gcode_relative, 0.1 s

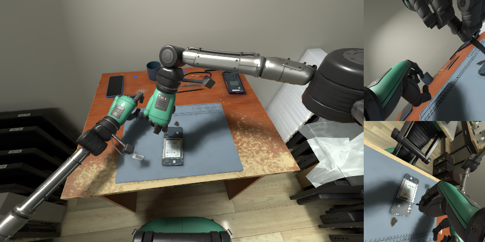R 439 60 847, 22 13 -97, -94 28 -17, 0, tips 15 36 125, 21 47 122, 4 52 123, -9 33 67, -19 34 62. L 555 162 822, 74 -24 -63, -53 37 -76, 11, tips 17 -29 106, 18 -65 108, 7 -44 74, -10 -40 66, -21 -39 60. Base. Head 0 44. Camera 148 0 1258, 60 0 -80, 0 -100 0

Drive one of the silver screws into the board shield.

T2 G91 G1 X0.0 Y0.0 Z0.0 A0.0 B0.0 C0.0 S11.1
